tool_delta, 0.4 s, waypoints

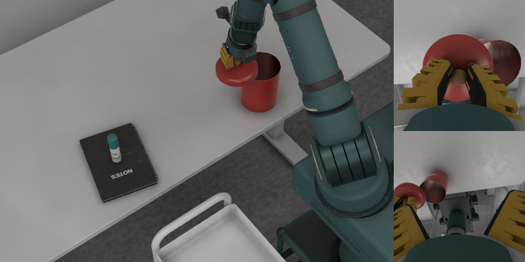R 178 1065 1342, 0 100 0, 81 0 58, 87. L 63 1228 1165, -11 97 24, 91 0 41, 19. Camera 2147, -2 80 61, 100 3 0

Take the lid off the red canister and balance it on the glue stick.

R500500500 L485334505511500458495
